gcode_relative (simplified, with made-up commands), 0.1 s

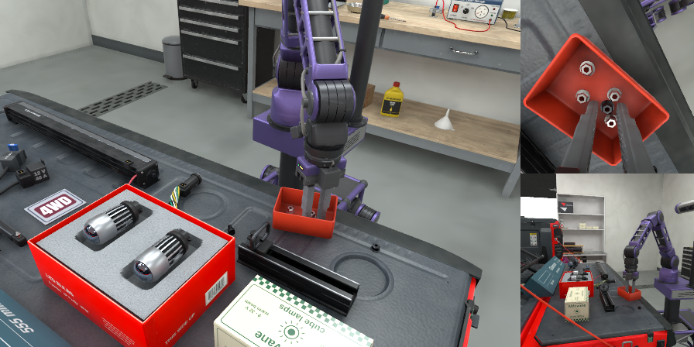R 398 297 887, 0 0 -100, -86 51 0, 23. Camera 936 556 1376, -67 -49 -55, -61 79 3

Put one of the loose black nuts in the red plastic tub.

G91 G1 X0.0 Y0.0 Z0.0 A0.0 B0.0 C0.0 S30.0
